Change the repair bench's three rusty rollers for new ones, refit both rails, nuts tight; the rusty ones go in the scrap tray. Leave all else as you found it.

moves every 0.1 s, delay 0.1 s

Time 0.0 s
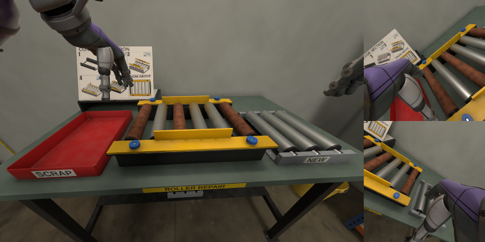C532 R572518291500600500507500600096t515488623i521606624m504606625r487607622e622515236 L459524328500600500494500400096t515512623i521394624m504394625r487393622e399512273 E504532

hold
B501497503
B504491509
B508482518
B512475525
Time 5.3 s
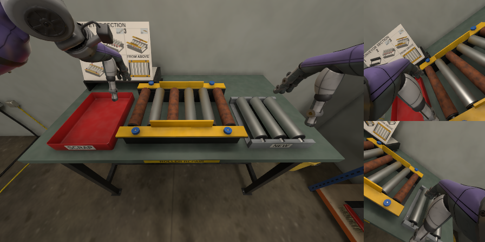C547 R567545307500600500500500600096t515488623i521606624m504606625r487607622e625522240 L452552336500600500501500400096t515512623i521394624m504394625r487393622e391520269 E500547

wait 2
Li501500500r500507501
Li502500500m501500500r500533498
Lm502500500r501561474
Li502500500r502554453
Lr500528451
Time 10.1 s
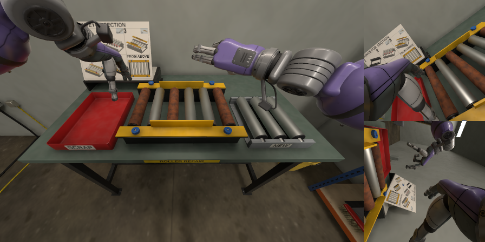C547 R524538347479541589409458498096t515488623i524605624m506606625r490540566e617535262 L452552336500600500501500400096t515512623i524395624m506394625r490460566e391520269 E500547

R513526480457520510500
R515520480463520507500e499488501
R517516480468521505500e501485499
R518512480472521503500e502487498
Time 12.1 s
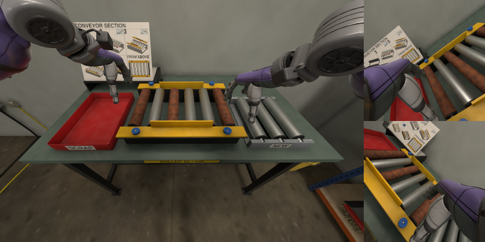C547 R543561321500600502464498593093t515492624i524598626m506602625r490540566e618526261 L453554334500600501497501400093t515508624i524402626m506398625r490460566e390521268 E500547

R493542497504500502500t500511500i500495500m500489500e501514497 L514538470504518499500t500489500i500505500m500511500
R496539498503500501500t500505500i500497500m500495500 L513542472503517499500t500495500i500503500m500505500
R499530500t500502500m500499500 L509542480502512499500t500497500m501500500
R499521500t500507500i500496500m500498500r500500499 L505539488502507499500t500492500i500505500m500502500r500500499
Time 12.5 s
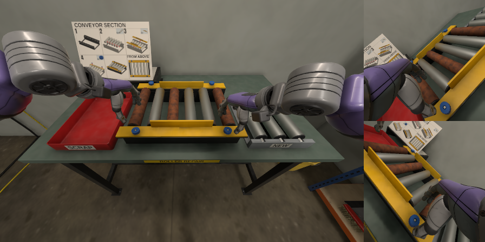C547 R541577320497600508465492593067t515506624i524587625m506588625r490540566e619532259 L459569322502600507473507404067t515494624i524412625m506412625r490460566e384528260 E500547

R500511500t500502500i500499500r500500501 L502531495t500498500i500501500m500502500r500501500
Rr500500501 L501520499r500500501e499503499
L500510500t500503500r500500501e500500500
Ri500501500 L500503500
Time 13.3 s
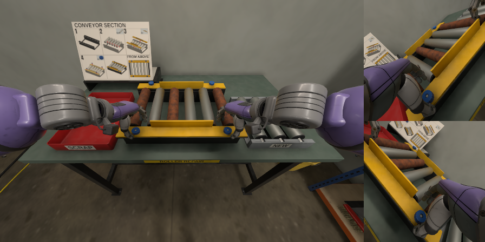C547 R541583320497600508465491593063t515508624i524586625m506587625r490540567e619534259 L460583319503600509467509406064t515492624i524414625m506413625r490460566e383533258 E500547

R500500527 L517501521
R494499523 L510500521500500500500
R486499516t502508501 L499500521t498492500
R481500508t505509501 L490500518t496491500
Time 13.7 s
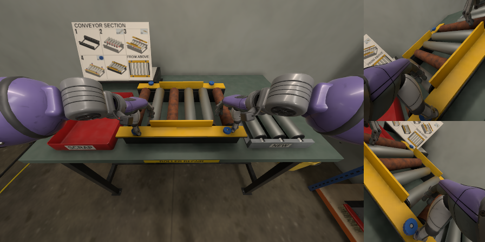C547 R540583330497600508465492593070t511501624i524586625m506586625r490540567e615535264 L466584326503600508467508406071t519499624i524414625m506413625r490460566e388534267 E500547

R481500496t507508501 L482500509t493493500
R485500486t508503500 L480500498t492497500
R495500481t506499500e502498497 L483500488t494501500
R505500481t503496500 L491500482t497504500
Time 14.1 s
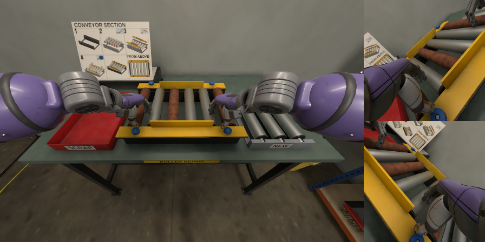C547 R534583329497600508464491593057t515514624i524586625m506586625r490540567e613536268 L461583330503600508467509406058t515486624i524414625m506413625r490460566e387534264 E500547

R513500486t500494500 L501500481t500507500
R517500493t497493500 L509500484t502507500
R518500503t494492500 L516500492t505507501e506498510
R516500513t490494500 L520499500t509504501
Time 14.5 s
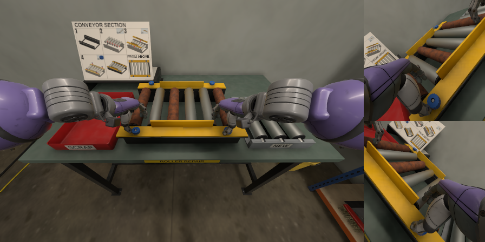C547 R538583323497600508465491593060t524511624i524586625m506586625r490540567e617535263 L460583323503600509467509406063t507491624i524414625m506413625r490460566e385534259 E500547

R508500520500500500500t488499500 L517499511t511500501
R498500522t488506500 L511500519t510494501
R488499518t493510500 L500500522t505490501
R482499510t500511500 L491499519t500489501
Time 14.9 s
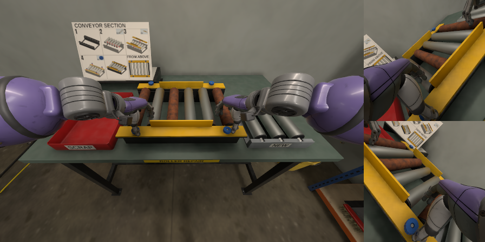C547 R540583329497600508465492593073t510498624i524586625m506586625r490540567e615535264 L466583326503600508467508406073t519501624i524414625m506413625r490460566e388534266 E500547

R482499497t505510501 L483499509t496492500
R485499487t508507501 L480499500t493496500
R494500481t509500501 L484500489t492501500
R503500480t509494501 L490500482t492506500
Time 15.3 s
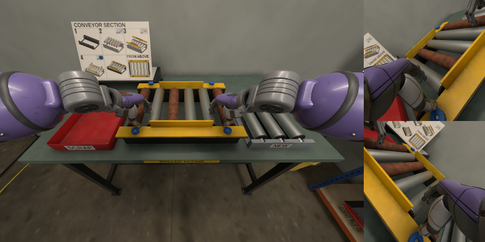C547 R534582329497600508465491593055t508516623i524586625m506586625r490540567e613535268 L461583330503600508467509406056t521484624i524414625m506413625r490460566e387534264 E500547

R512501484t506489501e511496484 L499501479t495511500
R518501490t501485501e513495481 L509501481t500514500
R520501502t495484500e510496485 L517500490t504513500
R517501513t491488499 L521500500t507508500
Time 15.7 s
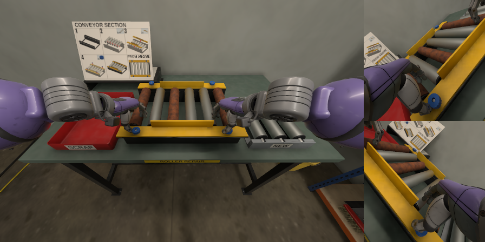C547 R537582323497600508465491593058t524513625i524586625m506586625r490540567e617534263 L460583324503600509467509406062t507490624i524414625m506413625r490460566e385534259 E500547

R508501521t489495499 L517500512t509502500
R497500522t490503500 L510500520t508497500e511497517
R487500518t493507500 L500500522t504493500
R481499509t500509501 L491499519t499492500
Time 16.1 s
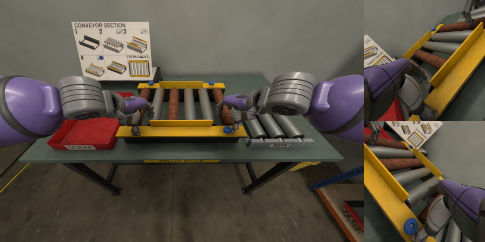C547 R540582330497600508465492593074t511497623i524586625m506586625r490540567e616534264 L466583326503600508467508406072t519501624i524414625m506413625r490460566e388534267 E500547

R481499497t505508501 L483499509t495494500
R484499487t509507501 L479500500t491497500
R493500480t511501501 L482501489t490501500
R502501478t511494501 L489501481t491506501
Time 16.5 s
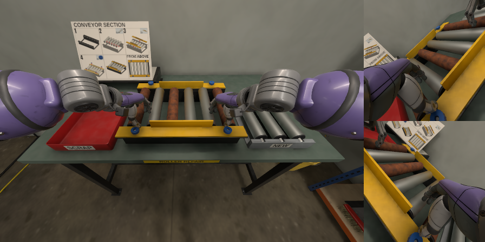C547 R534582330497600508464491593057t507514623i524586625m506586625r490540567e612535268 L461582330503600508467509406058t521486624i524414625m506413625r490460566e387533264 E500547

R513502483t508489501 L500501479t495510501
R519501491t502486500 L510500482t500510500
R519501503t497488500 L517499491
R515501513t493492499 L519499502t505502500
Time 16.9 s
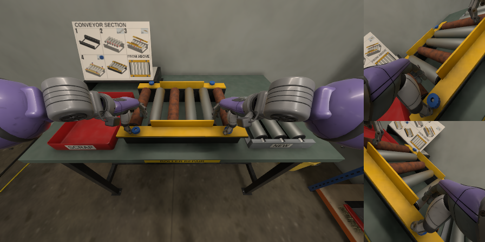C547 R538582323497600508465491593061t524510624i524586625m506586625r490540567e617535263 L460583323503600508467509406065t508494624i524414625m506413625r490460566e384533260 E500547

R507500520t491497500e498496504 L516500512t506498501
R498500522t491504500 L510499520t506495501
R488500519t493509500 L500500522t503491501
R480500510t499511500 L490500520t499489501
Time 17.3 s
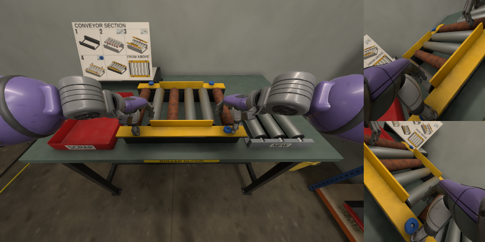C547 R541582329497600508465492593075t513496624i524586625m506586625r490540567e616534264 L466583326503600508467508406074t517502624i524414625m506413625r490460566e388534267 E500547

R478499497t504509501 L480500511t495490500
R481499485t509506501 L475500501t492495500
R489500477t510501501 L478500489t493500499
R499501474t509495501 L485499481t496503500
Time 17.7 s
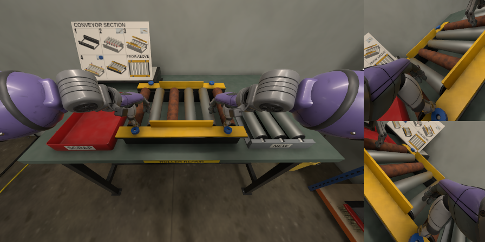C547 R534582329497600508464491593057t509514624i524586625m506586625r490540567e612535269 L461583330503600508467509406058t517487625i524414625m506413625r490460566e387534263 E500547

R515500481t504495500 L499499476t499504500e492496486
R525499489t500497500 L511499476t501504500
R519500494t498498500 L511500484
R507500498
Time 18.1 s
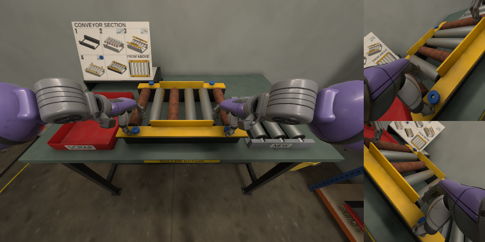C547 R538582321497600509465491593063t517509624i524586625m506586625r490540567e617535262 L459582321503600509467509406063t514491624i524414625m506413625r490460566e383533257 E500547

hold
hold
R503500512 L510500507
R505501522e497496507 L518501514
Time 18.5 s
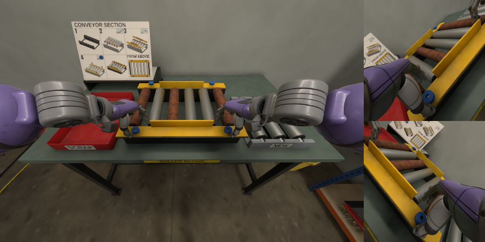C547 R540582321497600508465491593064t515508624i524586625m506586625r490540567e618534260 L460582320503600508467509406064t514493624i524414625m506413625r490460566e383533258 E500547

R502501526e493497512 L517501519
R495500523 L509500521
R486500516t502509501 L499500521t499492500
R481500507t505509501 L489500518t496490500
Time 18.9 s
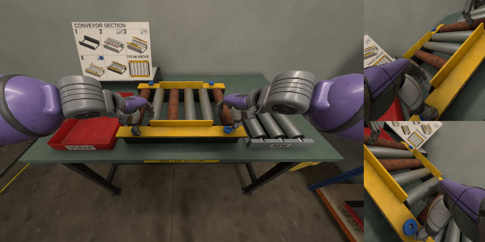C547 R540582330497600508465492593070t511501624i524586625m506586625r490540567e615534264 L466583326503600508467508406071t519499624i524414625m506413625r490460566e388534267 E500547

R481500496t507507501 L482500509t493493500
R485500487t507502500 L480500499t491497500
R495500481t505499500 L484500488t494501500
R504500481t502497500 L491500482t497503500
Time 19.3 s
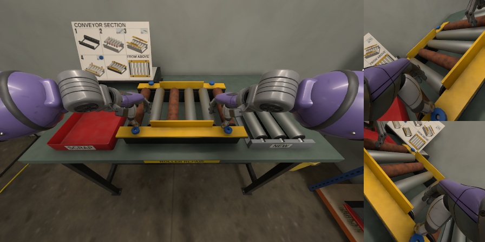C547 R534582329497600508465491593058t516513625i524586625m506586625r490540567e613535269 L461583330503600508467509406058t515487624i524414625m506413625r490460566e387534264 E500547

R513500486t500495500 L501500481t500505500
R518500493t497494500 L509500484t502506501
R518500503t494493500 L516500492t505505501
R516500513t490494500 L520500501t508503501
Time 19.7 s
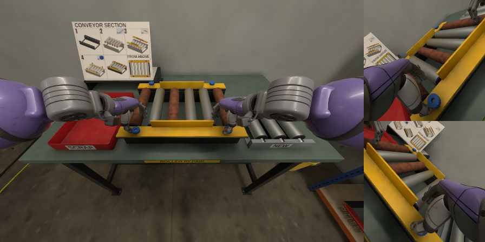C547 R537582324497600508465491593060t524511624i524586625m506586625r490540567e617535263 L460583323503600509467509406062t507491624i524414625m506413625r490460566e385534259 E500547

R508501520t488500500 L517500512t510499501e513498520
R499500523t487507500 L511500519t510493501
R488499519t492512500e491498516 L500500522t505489501
R481499510t499512500 L490500519t500487500
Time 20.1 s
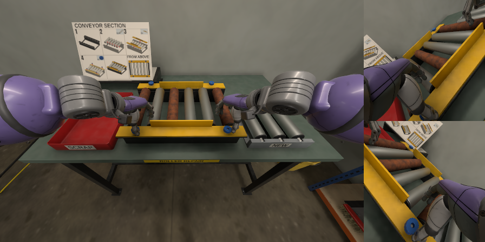C547 R540582330497600508465492593073t510498624i524586625m506586625r490540567e615535264 L466582326503600508467508406074t519502624i524414625m506413625r490460566e388534266 E500547

R481499497t503508500 L483499510t496491500
R486500487t505504500 L481499500t493496500
R495500482t506500501 L484500489t493501500
R504501481t506495501 L490500482t494505500
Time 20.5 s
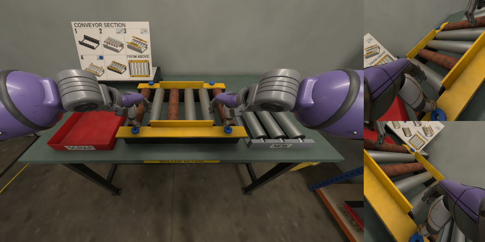C547 R534581329497600508465491593056t510515623i524586625m506586625r490540567e613535269 L461582330503600508467509406056t520485624i524414625m506413625r490460566e387533264 E500547

R513502484t505491501 L499501480t496510500
R519502490t501485501 L509500482t500513500
R520501502t495485500 L517500490t503513500
R516501514t492492500 L521500501t507508500
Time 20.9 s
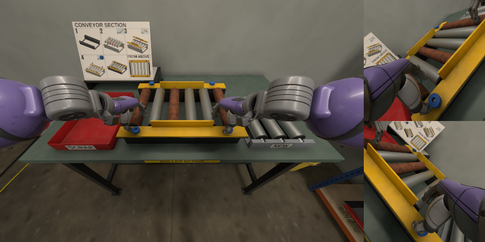C547 R537582323497600508465491593061t522510625i524586625m506586625r490540567e617535263 L460582324503600509467509406061t508489624i524414625m506413625r490460566e385533259 E500547

R506501521t493499500 L517500512t509502501
R496500521t496504500 L511500520t508497501
R487500516t500507500 L500500522t503493501
R482500508t503507501e489499516 L491500519t498491501e500496502
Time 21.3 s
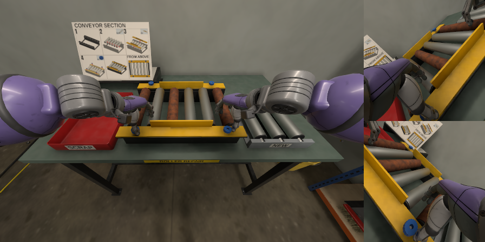C547 R540582330497600508465492593072t510500624i524586625m506586625r490540567e615535264 L466582326503600508467508406074t519502624i524414625m506413625r490460566e388534266 E500547

R481500495t506505501e493499511 L483500510t494490500
R483499485t507501501e496500506 L479501500t491492500
R490500478t506498500e502502498 L483501489t491500499
R500500476t503497500e508499490 L490500481t494504500
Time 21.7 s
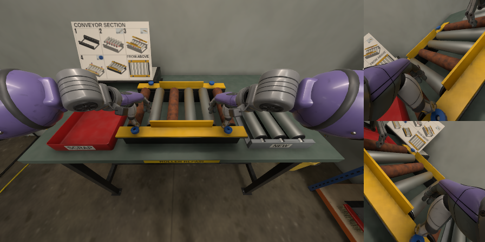C547 R533582329497600508465491593060t514511625i524586625m506586625r490540567e612534269 L461582330503600508467509406058t518487624i524414625m506413625r490460566e387533264 E500547

R515500481t500498500 L501500480t497506500
R525500488 L509501483t501505500
R519500494t498499500 L516500492t503503500
L519500502t505500500
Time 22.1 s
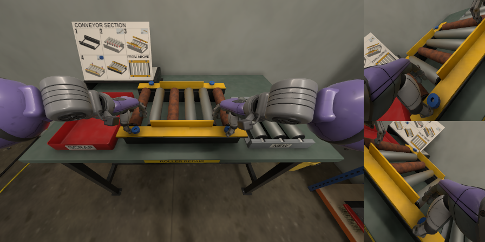C547 R537582322497600509465491593063t516508625i524586625m506586625r490540567e617534262 L460582324503600508467509406064t509492624i524414625m506413625r490460566e384533259 E500547

L516500513t505497501
R500500501 L509500520t502495501
L499500522t499493501
L490500518t496494500
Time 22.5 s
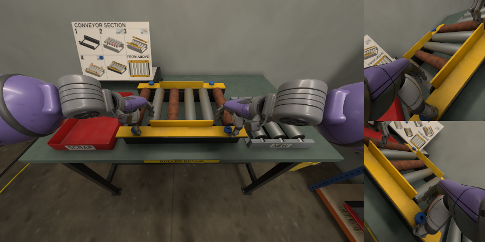C547 R540582321497600508465491593064t515507625i524586625m506586625r490540567e618534260 L466582326503600508467508406067t519496624i524414625m506413625r490460566e388534266 E500547

L481500509t494497500
L477500500t494501499
L479500490t497503500
L486499483t499504500
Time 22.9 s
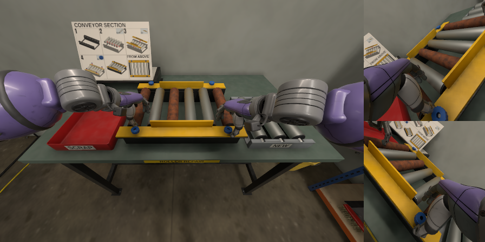C547 R540582321497600508465491593064t515507625i524586625m506586625r490540567e618534260 L460582330503600508467509406060t514488625i524414625m506413625r490460566e386534263 E500547

L499499477t501503500
L511500476e497497496
L511500484
Lt501500500
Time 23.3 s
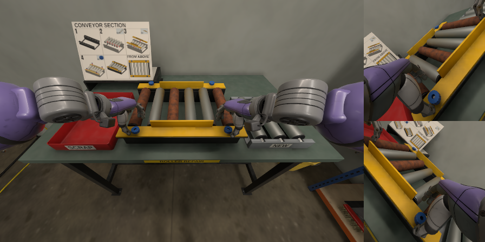C547 R540582321497600508465491593064t515507625i524586625m506586625r490540567e618534260 L459582322503600509467509406064t514493624i524414625m506413625r490460566e383533257 E500547

hold
L500500500
R501500502
R504501511
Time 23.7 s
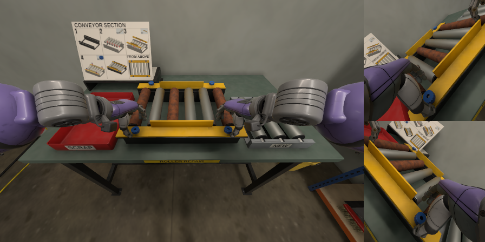C547 R540582321497600508465491593064t515507625i524586625m506586625r490540567e618534260 L460582320503600508467509406064t515493624i524414625m506413625r490460566e383533257 E500547

R505502521
R501501523
R494500521t501504500
R487500515t504505500
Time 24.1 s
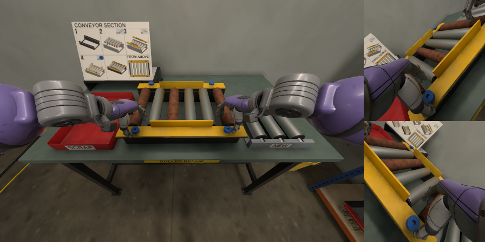C547 R541582328497600508465492593068t512504624i524586625m506586625r490540567e617534262 L460582320503600508467509406064t515493624i524414625m506413625r490460566e383533258 E500547

R482500507t506504500
R483500495t506501500
R487500487
R496500482t502497501
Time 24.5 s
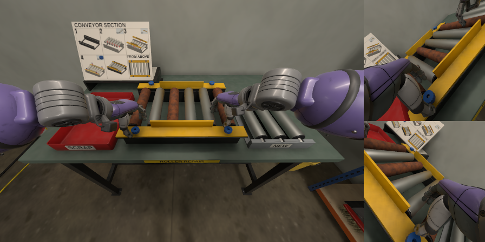C547 R535582331497600508465491593060t516511624i524586625m506586625r490540567e613535268 L460582320503600508467509406064t515493624i524414625m506413625r490460566e383533257 E500547

R504500481t500495501
R513500486t498495500e512495483
R518501494t496496500
R517500504t495499500
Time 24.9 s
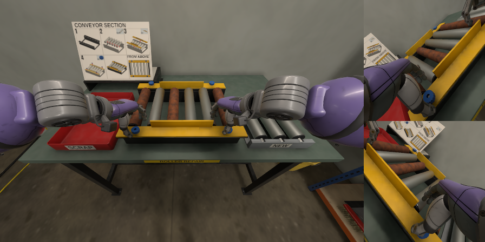C547 R536582324497600508465491593064t520507625i524586625m506586625r490540567e615535265 L460582320503600508467509406064t515493624i524414625m506413625r490460566e383533258 E500547

R513500513t494502500
R504500519t496504500
R496500520t499506500
R487500515t502506500
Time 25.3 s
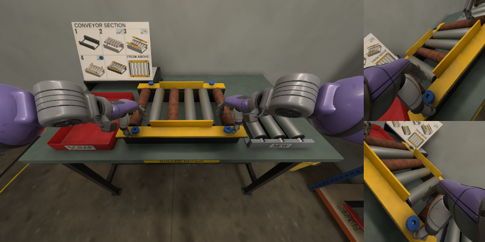C547 R541582328497600508465491593069t512503624i524586625m506586625r490540567e617534262 L460582320503600508467509406064t515493624i524414625m506413625r490460566e383533258 E500547

R482500506t504505500
R481500495t505502500
R484500486t505499500
R492500479t503497500
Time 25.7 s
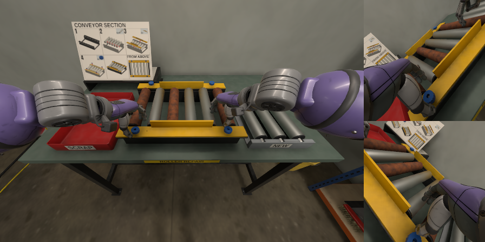C547 R536582331497600508465491593060t512511624i524586625m506586625r490540567e613535268 L460582320503600508467509406064t515493624i524414625m506413625r490460566e383533257 E500547

R501500477t501496500
R514500481t499497500e514494480
R524500488
R519499495
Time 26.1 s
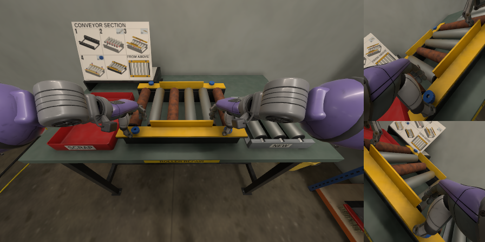C547 R535582322497600508465491593063t516508624i524586625m506586625r490540567e615534265 L460582320503600508467509406064t515493624i524414625m506413625r490460566e383533257 E500547

hold
hold
hold
R501501498499506500500t500504500i500497500m500497500 L500501498498504501500t500497500i500503500m500503500
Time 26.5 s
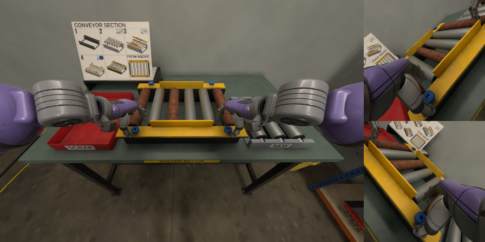C547 R540582321497600508465491593064t515508624i524586625m506586625r490540567e618533260 L460582320503600508467509406064t515493624i524414625m506413625r490460566e383533257 E500547

R502501496497512500500t500510500i500491500m500492500 L500502496497509501500t500491500i500509500m500508500
R501502495496516499500t500513500i500488500m500488500 L498502496496512501500t500488500i500512500m500512500
R501502496496517499500t500512500i500488500m500488500 L498502495496513502500t500489500i500512500m500512500
R501502496496517499500t500510500i500488500m500488500 L499502495496513502500t500490500i500512500m500512500
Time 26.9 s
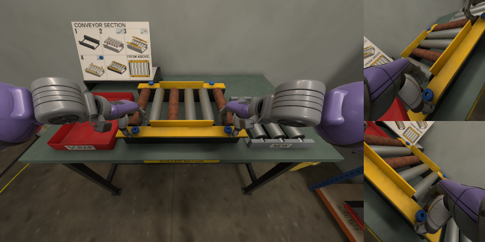C547 R541582319498600505479495598047t515516624i524578625m506579625r490540567e617534262 L460583319502600504457505410049t515485624i524422625m506421625r490460566e382532256 E500547

R501502496496515499500t500509500i500488500m500488500 L499502496497511502500t500491500i500512500m500512500
R501501497t500509500i500495500m500495500 L499501498498507501500t500490500i500505500m500505500
Rt500502500i500495500m500495500 Lt500497500i500504500m500505500
R500500500500501500500t500501499i499497499m500497499r500500499 L500500500500500500500i500502500m500501500
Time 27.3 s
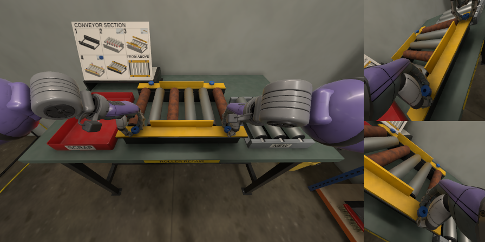C547 R541583318500600500498500600023t515527624i524565626m506565626r490540567e614535267 L459583317500600500443500418024t515474625i524435626m506435626r490460566e382532256 E500547

Rt500509497i499492498m500493497r500500497 Lt501493498i499506499m500506498r500500498
Rt501519494i498490496m500490495 Lt501483495i498509497m500508496r500500497
R500500499t501521494i498490497m500490496r500500497 Lt502478492i498512496m500511495r500500497
Ri498489497r500500497 Lt502479493r500500497
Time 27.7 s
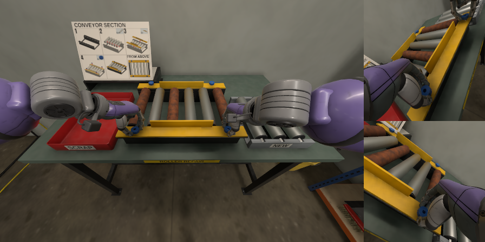C547 R541583318499600500499500600020t515528624i524563625m506563625r490540564e614535267 L459583317500600500443500418021t515472624i524436626m506436625r490460565e382532256 E500547

Rt502520494r500500497 Lt501479493i498513496m499511496r500500497
Rm499489496r500500497 Lr500500497
Rr500500497 Lr500500497
hold
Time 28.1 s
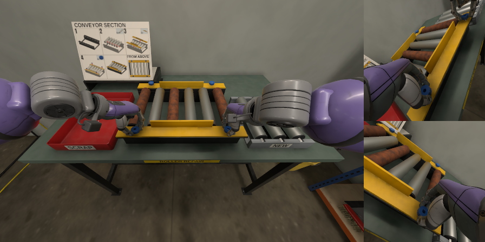C547 R541583318499600500499500600019t516529624i524563625m506564625r490540560e614535267 L459583317500600500443500418020t515471624i524437625m506437625r490460561e382532256 E500547

R500500500500498500500r500501497 L500500499500499500500r500499497
R500500500500493500500 L500500500500493500500
R500500499500487500500 L500500500500486500500
R501500499500481500500t501520493m500490496r500501499 L500500500500481500500r500499499
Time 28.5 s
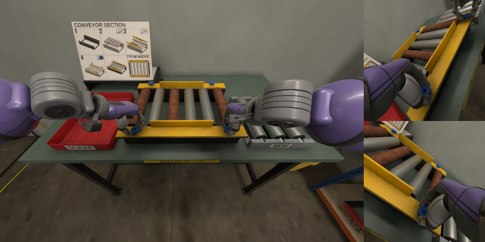C547 R541583318500600500495500600019t516529624i524563625m505563625r490541557e614535266 L459583317500600500447500415019t515471624i524437625m505437625r490459557e382532256 E500547

R500500500500478500500 L500500499500478500500
R500499500500476500500 L500499499500477501500
R500499500500476500500e507494487 L500499500500477501500r500499499e509498517
R501499500500476501500 L500499499500476500500
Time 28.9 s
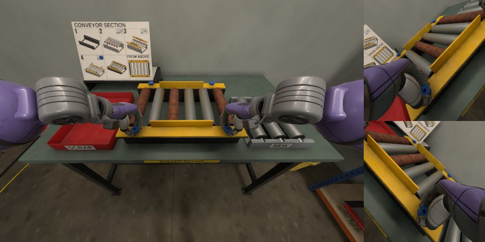C547 R541583318500600500465500594019t516529624i524563626m505563625r490542556e618534260 L459583317500600500475500403019t515471624i524437625m505437625r490458557e384533260 E500547

R501499500500477501500 L500499499500477500500
R500499500500479500500 L500500500500479500500
R500498500500483500500 L500499500500483501500
R500496500500488500500 L500496499500488501500
